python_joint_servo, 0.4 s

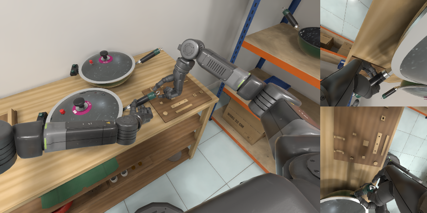R joints 54 44 -47 82 88 -90 135, 512 -204 153, 15 88 -45, -27 -40 -88, 16, tips 15 25 124, 15 69 125, 6 44 74, -10 40 66, -22 39 59. L joints 75 8 -112 92 8 -51 -53, 520 -111 106, 97 -25 -2, 14 44 89, 24, tips 15 -27 124, 24 -66 125, 7 -65 125, -10 -43 55, -22 -42 51. Torso joints 385. Base. Head -22 50. Camera 66 -31 632, 59 -24 -77, -38 -93 0
right.servo_j([0.935, 0.769, -0.822, 1.429, 1.534, -1.570, 2.361])
right.gripper.move(0.016)
right.move_thumb(0.015, 0.025, 0.124)
right.move_index(0.015, 0.069, 0.125)
right.move_middle(0.006, 0.044, 0.074)
right.move_ring(-0.010, 0.040, 0.066)
right.move_little(-0.022, 0.039, 0.059)
left.servo_j([1.313, 0.135, -1.960, 1.608, 0.144, -0.883, -0.921])
left.gripper.move(0.024)
left.move_thumb(0.015, -0.027, 0.124)
left.move_index(0.024, -0.066, 0.125)
left.move_middle(0.007, -0.065, 0.125)
left.move_ring(-0.010, -0.043, 0.055)
left.move_little(-0.022, -0.042, 0.051)
torso.move(0.385)
base.move(0.000, 0.000, 0.000)
head.move(-0.385, 0.871)

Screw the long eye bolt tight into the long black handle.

right.servo_j([0.704, 0.953, -0.774, 1.766, 1.246, -1.026, 1.866])
right.gripper.move(0.017)
right.move_little(-0.021, 0.039, 0.058)
left.servo_j([1.312, 0.136, -1.960, 1.606, 0.144, -0.881, -0.920])
left.gripper.move(0.009)
left.move_thumb(0.017, -0.042, 0.120)
left.move_index(0.023, -0.060, 0.124)
left.move_middle(0.006, -0.055, 0.121)
left.move_ring(-0.010, -0.043, 0.056)
left.move_little(-0.021, -0.042, 0.051)
